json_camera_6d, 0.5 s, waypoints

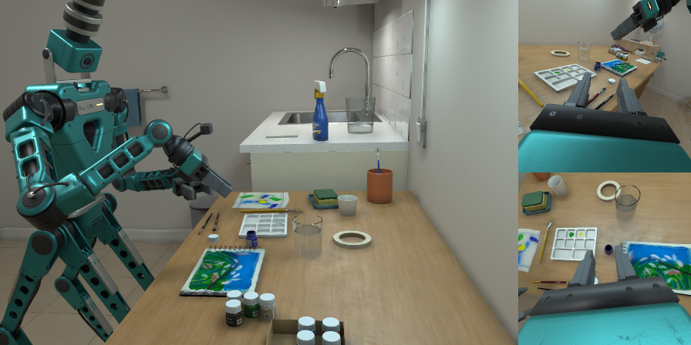R -85 39 1087, 74 63 25, 13 23 -96, 37. L -175 58 1321, 51 18 -84, -86 16 -49, 48. Camera 451, -5 -97 -24
{"right": {"position": [-0.085, 0.039, 1.087], "rotation": [0.664, -0.743, -0.090, 0.131, 0.233, -0.964], "gripper": 0.037}, "left": {"position": [-0.175, 0.058, 1.321], "rotation": [-0.045, -0.970, -0.240, -0.860, 0.160, -0.485], "gripper": 0.048}}

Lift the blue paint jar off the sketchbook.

{"right": {"position": [-0.018, 0.144, 1.117], "rotation": [0.716, -0.695, -0.066, 0.134, 0.229, -0.964], "gripper": 0.037}, "left": {"position": [-0.175, 0.058, 1.321], "rotation": [-0.045, -0.970, -0.238, -0.860, 0.159, -0.484], "gripper": 0.048}}
